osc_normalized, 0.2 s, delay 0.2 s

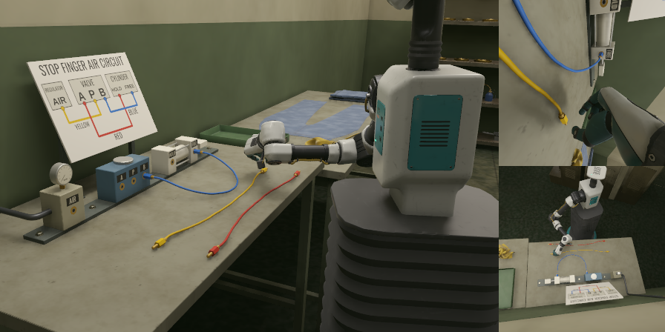R 358 -583 53, -31 -69 -66, 92 -39 -2, 15, tips 15 26 124, 15 68 126, 6 44 74, -10 40 66, -22 39 60. Base. Camera 296 1010 557, 6 -95 -31, -100 -7 3

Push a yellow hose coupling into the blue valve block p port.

[-0.003, -0.011, -0.091, 0.000, 0.000, 0.000, 0.85, 0.000, 0.013, 0.000, 0.004, -0.021, -0.003, 0.000, 0.000, 0.000, 0.000, 0.000, 0.000, 0.000, 0.000, 0.000, 0.000, 0.000, 0.000]
